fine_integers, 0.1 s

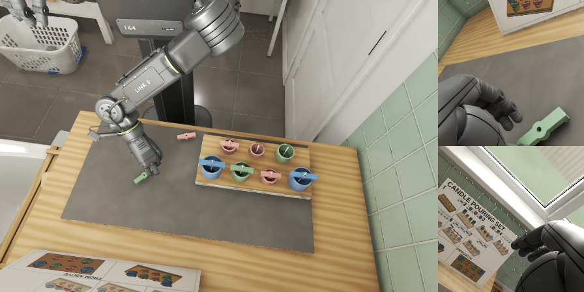R 492 -27 508, 10 -5 -99, 97 -23 11, 81, tips 13 -10 103, 18 89 104, 3 90 105, -11 90 102, -24 88 86. L 528 5 49, 0 0 -100, -76 -65 0, 23, tips 13 -21 105, 20 -57 106, 6 -57 105, -8 -33 55, -17 -33 50. Base. Camera 822 157 713, -48 7 -87, 3 100 6
49173,-2653,50783,23876,18736,709,8060,1255,-1030,10331,1775,8902,10426,332,8951,10525,-1054,8993,10217,-2366,8786,8575,52794,512,4915,-28461,13190,-22,2267,1284,-2144,10515,2010,-5674,10578,564,-5667,10536,-811,-3326,5523,-1746,-3316,4951,0,0,0

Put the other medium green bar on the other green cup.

49189,-2662,50779,23868,18732,699,8060,1253,-1026,10332,1776,8898,10428,330,8947,10526,-1056,8989,10218,-2367,8783,8577,52801,517,4098,-28464,13202,-26,2283,1211,-2121,10515,2009,-5680,10577,562,-5665,10534,-814,-3326,5522,-1814,-3318,4922,1,15,3
